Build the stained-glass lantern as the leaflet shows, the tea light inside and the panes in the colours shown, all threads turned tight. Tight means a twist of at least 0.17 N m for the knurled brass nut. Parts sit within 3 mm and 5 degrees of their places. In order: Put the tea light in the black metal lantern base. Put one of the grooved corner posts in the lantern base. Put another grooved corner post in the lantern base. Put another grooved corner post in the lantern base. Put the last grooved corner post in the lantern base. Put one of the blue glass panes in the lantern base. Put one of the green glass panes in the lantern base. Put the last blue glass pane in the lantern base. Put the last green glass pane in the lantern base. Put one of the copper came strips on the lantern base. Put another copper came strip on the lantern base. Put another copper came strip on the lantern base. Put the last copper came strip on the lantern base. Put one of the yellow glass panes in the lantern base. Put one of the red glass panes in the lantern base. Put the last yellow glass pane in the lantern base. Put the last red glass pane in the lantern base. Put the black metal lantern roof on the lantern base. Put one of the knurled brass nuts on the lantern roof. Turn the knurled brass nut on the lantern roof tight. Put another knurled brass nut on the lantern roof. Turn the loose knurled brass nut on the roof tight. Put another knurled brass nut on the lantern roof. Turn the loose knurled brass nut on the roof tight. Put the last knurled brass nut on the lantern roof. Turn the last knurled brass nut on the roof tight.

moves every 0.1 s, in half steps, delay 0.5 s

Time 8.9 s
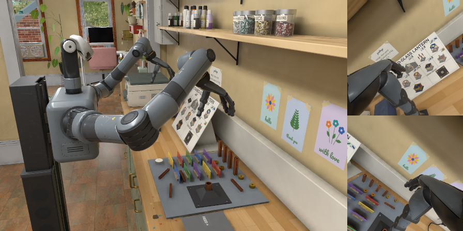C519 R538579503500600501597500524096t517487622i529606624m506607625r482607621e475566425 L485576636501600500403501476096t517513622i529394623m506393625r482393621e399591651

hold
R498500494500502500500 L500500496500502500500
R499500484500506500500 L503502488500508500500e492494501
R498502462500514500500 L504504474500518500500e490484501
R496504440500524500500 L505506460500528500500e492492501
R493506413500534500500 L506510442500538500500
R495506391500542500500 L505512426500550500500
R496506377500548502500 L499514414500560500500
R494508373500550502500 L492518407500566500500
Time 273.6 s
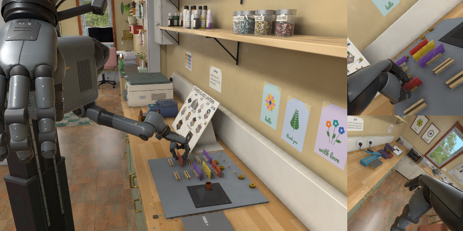C519 R459528333500600500518500402096t517487622i529606623m506607625r482607621e367499369 L508649547509600502403509479014t517469623i525438624m506438625r487460566e394591564

Lt500497500i500504500m500505500
Lt500497500i500504500m500504500
Lt500501500i500505500m500501500
Lt501493498i500503499m500504498r500500499
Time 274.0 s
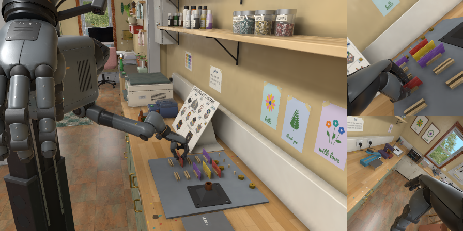C519 R459528333500600500518500402096t517487622i529606623m506607625r482607621e367499369 L508650547509600502403509479006t517465623i525442624m506444625r487460566e394591564

Lt502484494i500506497m500508495r500500497
Lt503477491i499508496m500511494
Li499508496r500500497
Li499509496m500511494r500500497
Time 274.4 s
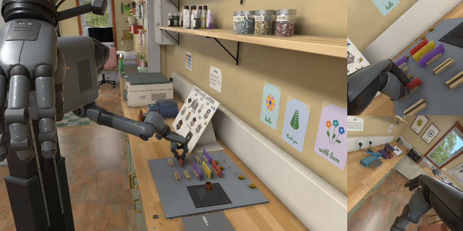C519 R459528333500600500518500402096t517487622i529606623m506607625r482607621e367499369 L508649547509600502403509479001t516464624i524446625m506447625r487460566e394591563

hold
L500500500500498500500r500500497
hold
Lr500499497
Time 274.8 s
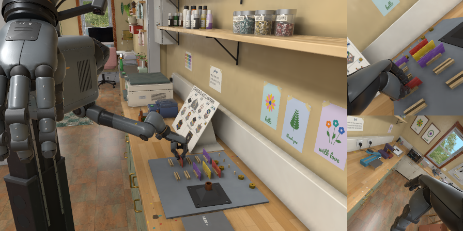C519 R459528333500600500518500402096t517487622i529606623m506607625r482607621e367499369 L508650547509600502403509479000t517461623i524447624m506448624r487460563e394591564

L500492500
L500480500
L500464504r500499499
L499448510500498500500
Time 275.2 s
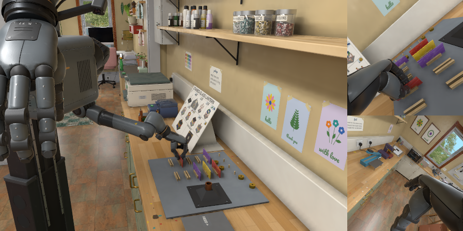C519 R459528333500600500518500402096t517487622i529606623m506607625r482607621e367499369 L508650547509600502403509478000t517461623i524447624m506448624r487460560e394591563

L496450530500490500500
L494468560500480502500
L492480590500472502500
L489482614498464502500e487490509
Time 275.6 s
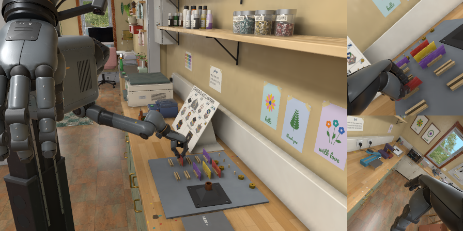C519 R459528333500600500518500402096t517487622i529606623m506607625r482607621e367499369 L508644547509600502403509478000t517461623i524447624m506448624r487458558e393591564

L482482627500460500500e487490509
L476480629500458500500e490492505
L470480626500456502500
L464480624502456502500
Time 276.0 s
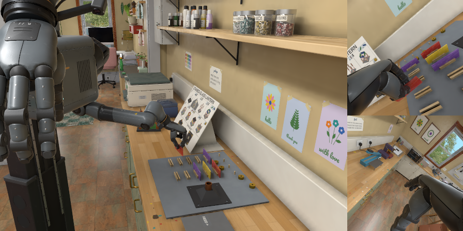C519 R459528333500600500518500402096t517487622i529606623m506607625r482607621e367499369 L507638559508600503406508466000t517461623i524447624m506448624r487458557e391589565

L460480624502456500500
L454480623502456500500
L448480621502456502500e499494512
L444480619502458502500
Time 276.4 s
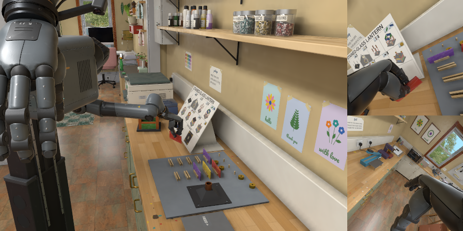C519 R459528333500600500518500402096t517487622i529606623m506607625r482607621e367499369 L502634586506600503421507439000t517461623i524447624m506448624r487458557e389587567

L440480618502458500500
L435480614502456500500
L429480610504456500500
L427480604504458500500e503492516
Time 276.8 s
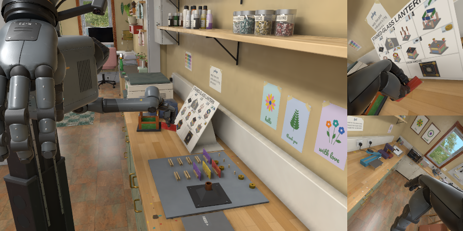C519 R459528333500600500518500402096t517487622i529606623m506607625r482607621e367499369 L492630612504600505445507417000t517461623i524447624m506448624r487458557e389587568

L430482594504462500500e503490520
L439486578502468500500e503492516
L454490557502476500500
L470492538502486500500
